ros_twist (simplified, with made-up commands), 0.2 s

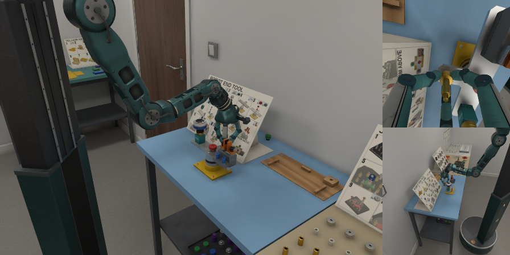R 433 295 958, 0 1 -100, -92 -38 -1, 20, tips 0 -19 151, 16 9 152, -15 9 152. Base. Camera 436 -755 1529, -12 89 -44, 99 13 -2

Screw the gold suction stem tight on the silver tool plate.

twist: {linear: {x: -0.001, y: 0.000, z: -0.004}, angular: {x: -0.04, y: 0.05, z: -1.44}}
gripper: {position: 0.005}
thumb: {thumb_x: 0.000, thumb_y: 0.000, thumb_z: 0.000}
index: {index_x: 0.000, index_y: 0.000, index_z: 0.000}
middle: {middle_x: 0.000, middle_y: 0.000, middle_z: 0.000}
cmd_vel: {linear: {x: 0.000, y: 0.000}, angular: {z: 0.00}}
